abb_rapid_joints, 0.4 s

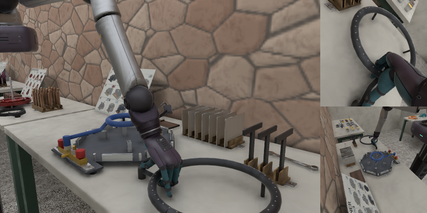R joints 43 91 -12 63 46 3 -22, 429 -448 834, -9 18 -98, 43 -88 -20, 61, tips 15 -36 106, 20 33 103, 5 46 118, -10 36 102, -28 94 108. Torso joints 961. Base. Camera 157 -1024 1189, 41 89 -22, 91 -42 -2
MoveAbsJ [42.9,91.2,-12.1,63.0,46.1,2.6,-21.7], vmax, fine, tool0;
g_MoveTo 60.8;
Set_thumb [14.8,-36.1,105.8];
Set_index [19.8,33.3,103.0];
Set_middle [4.6,46.1,118.0];
Set_ring [-9.7,35.8,101.5];
Set_little [-27.8,93.8,107.5];
Set_torso [961.1];
Set_base [0.0,0.0,0.0];

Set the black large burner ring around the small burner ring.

MoveAbsJ [43.2,90.7,-11.0,64.2,45.7,1.0,-22.2], vmax, fine, tool0;
g_MoveTo 61.0;
Set_thumb [14.7,-36.2,105.8];
Set_index [20.0,33.2,102.9];
Set_middle [4.9,46.0,117.9];
Set_ring [-9.8,35.9,101.3];
Set_little [-28.2,96.1,106.9];
